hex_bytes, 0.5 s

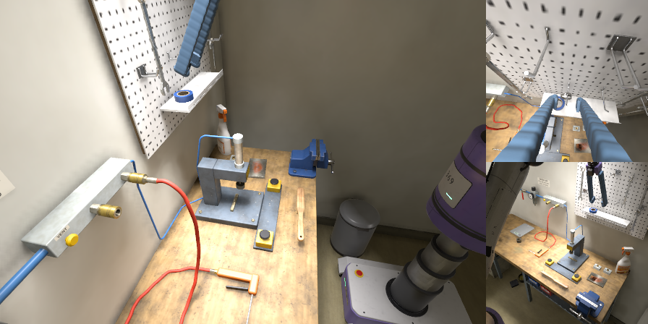R -177 208 782, -46 88 10, 21 0 98, 66. Camera 761, -2 61 79, 100 3 0

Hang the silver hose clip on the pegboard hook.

71C7FF6A9800800800A75
